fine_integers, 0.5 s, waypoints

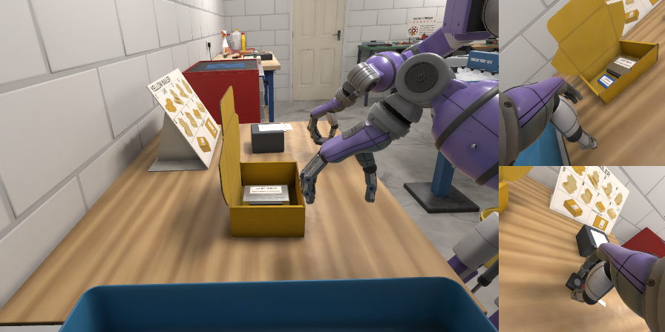R 414 -331 865, 3 -1 -100, 90 -44 3, 27, tips 16 20 125, 20 62 126, 4 62 125, -13 60 122. L 453 165 932, 0 0 -100, -99 17 0, 84, tips 15 3 124, 21 -96 125, 4 -96 125, -13 -96 122. Base. Camera 570 683 1210, 7 -92 -39, -100 -6 -4
41384,-33132,86499,26439,16487,280,2717,1595,1981,12450,2028,6244,12557,423,6152,12546,-1290,6013,12214,45309,16524,93193,20238,-24007,79,8389,1493,284,12394,2122,-9596,12521,415,-9613,12512,-1286,-9646,12172,0,0,0

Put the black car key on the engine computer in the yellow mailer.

42679,-26730,91701,25300,18184,322,1352,1330,2874,12277,2068,5553,12385,405,5965,12459,-1274,5820,12116,45308,16527,93158,20237,-24004,75,8389,1492,273,12394,2118,-9653,12518,419,-9638,12512,-1282,-9706,12170,1,5,-1
